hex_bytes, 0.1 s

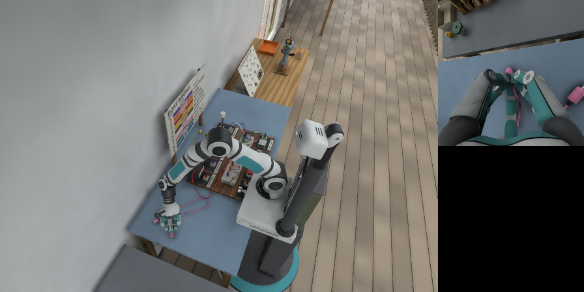R -192 1359 598, 7 79 -61, -9 62 78, 7, tips 0 -11 145, 9 -3 145, 7 9 145, -7 9 146, -10 -3 145. Base. Camera 2196, 3 76 65, 100 -4 0

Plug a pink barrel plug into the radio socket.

7F67CA80072F801801FFF800800800800800800800800800800800800800800800800800800
